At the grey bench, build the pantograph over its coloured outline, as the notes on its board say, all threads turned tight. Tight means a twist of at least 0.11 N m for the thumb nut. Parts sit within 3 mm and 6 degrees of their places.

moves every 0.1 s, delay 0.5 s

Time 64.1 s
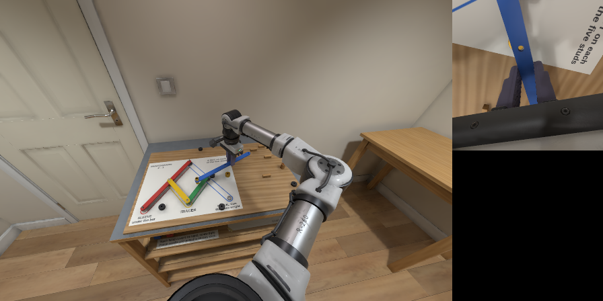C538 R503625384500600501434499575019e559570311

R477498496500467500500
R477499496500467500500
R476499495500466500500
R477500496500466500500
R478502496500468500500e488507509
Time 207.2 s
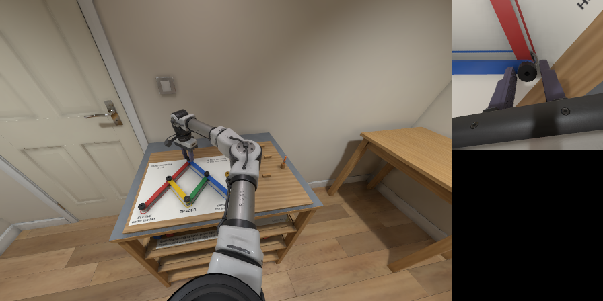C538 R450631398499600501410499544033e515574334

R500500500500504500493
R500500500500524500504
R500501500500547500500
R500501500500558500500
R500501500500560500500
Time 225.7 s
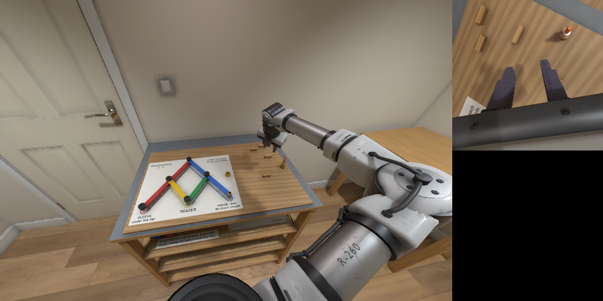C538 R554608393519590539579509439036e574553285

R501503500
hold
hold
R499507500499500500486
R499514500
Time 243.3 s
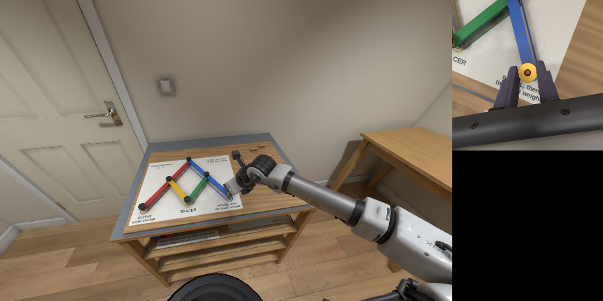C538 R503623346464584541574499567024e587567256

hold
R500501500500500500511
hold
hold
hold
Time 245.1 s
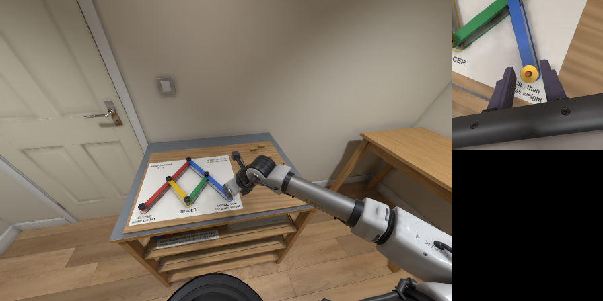C538 R503621346464584541574499567037e587566256

R500486500
R499494500
hold
hold
hold
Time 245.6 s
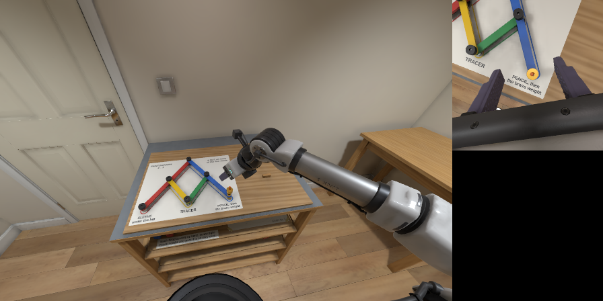C538 R503600346464584541574499567070e585558254

hold
hold
hold
hold
hold
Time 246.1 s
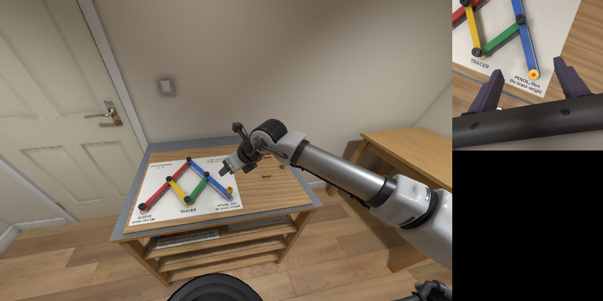C538 R503596346464584541574499567070e585556254

hold
hold
hold
hold
hold
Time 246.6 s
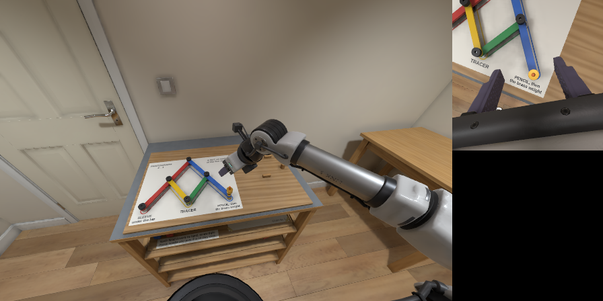C538 R503596346464584541574499567070e585557254

done
